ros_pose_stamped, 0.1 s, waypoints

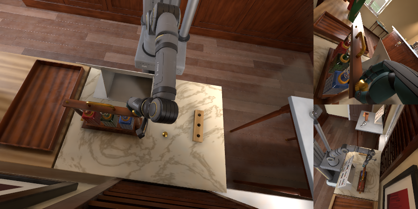R 514 -21 252, 1 -1 -100, -60 -80 0, 21, tips 12 22 104, 21 55 105, 5 56 105. Base. Camera 706 44 802, -39 2 -92, -13 99 8
pose: {position: {x: 0.5145, y: -0.0209, z: 0.2521}, orientation: {x: 0.948, y: -0.318, z: 0.005, w: 0.002}}
gripper: {position: 0.0209}
thumb: {thumb_x: 0.0123, thumb_y: 0.0220, thumb_z: 0.1042}
index: {index_x: 0.0205, index_y: 0.0549, index_z: 0.1051}
middle: {middle_x: 0.0049, middle_y: 0.0561, middle_z: 0.1053}
base: {forward: 0.0000, left: 0.0000, turn_left: 0.000}

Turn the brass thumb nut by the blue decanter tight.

pose: {position: {x: 0.5137, y: -0.0191, z: 0.2527}, orientation: {x: 0.948, y: -0.318, z: 0.001, w: 0.000}}
gripper: {position: 0.0067}
thumb: {thumb_x: 0.0153, thumb_y: 0.0340, thumb_z: 0.1011}
index: {index_x: 0.0192, index_y: 0.0475, index_z: 0.1030}
middle: {middle_x: 0.0049, middle_y: 0.0481, middle_z: 0.1023}
base: {forward: 0.0009, left: 0.0001, turn_left: 0.000}
